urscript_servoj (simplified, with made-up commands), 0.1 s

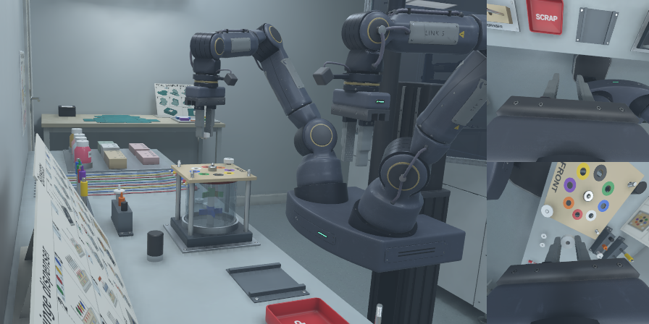R joints 12 23 44 91 -33 85 -85, 436 -148 257, -1 0 -100, 85 53 -1, 27. L joints -43 -15 -40 105 -30 88 5, 309 340 280, 0 0 -100, 0 -100 0, 34. Torso joints 526. Base. Camera 838 1057 432, -39 -90 -19, -92 39 5
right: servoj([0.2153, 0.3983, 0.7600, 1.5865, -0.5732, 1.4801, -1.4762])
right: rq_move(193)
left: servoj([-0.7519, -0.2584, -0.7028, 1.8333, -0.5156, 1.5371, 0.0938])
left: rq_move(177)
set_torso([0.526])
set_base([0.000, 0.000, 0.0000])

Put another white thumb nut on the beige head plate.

right: servoj([0.1262, 0.5271, 0.8003, 1.4921, -0.6478, 1.5198, -1.6743])
right: rq_move(255)
left: servoj([-0.7518, -0.2589, -0.7027, 1.8334, -0.5155, 1.5380, 0.0937])
